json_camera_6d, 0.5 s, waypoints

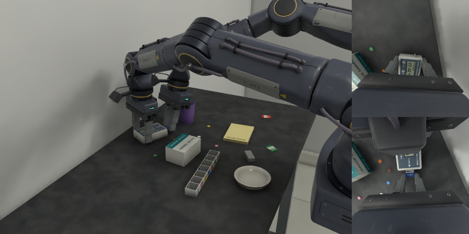R -22 26 1107, -19 94 29, -58 -35 74, 23. L -102 52 1056, -2 91 42, -58 -35 73, 60. Camera 527, -2 -90 -44
{"right": {"position": [-0.022, 0.026, 1.107], "rotation": [-0.791, 0.028, -0.611, -0.580, -0.352, 0.735], "gripper": 0.023}, "left": {"position": [-0.102, 0.052, 1.056], "rotation": [-0.812, 0.234, -0.534, -0.583, -0.352, 0.733], "gripper": 0.060}}

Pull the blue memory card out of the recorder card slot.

{"right": {"position": [-0.004, 0.013, 1.106], "rotation": [-0.791, 0.031, -0.611, -0.581, -0.349, 0.735], "gripper": 0.000}, "left": {"position": [-0.104, 0.053, 1.056], "rotation": [-0.809, 0.231, -0.540, -0.587, -0.354, 0.728], "gripper": 0.050}}
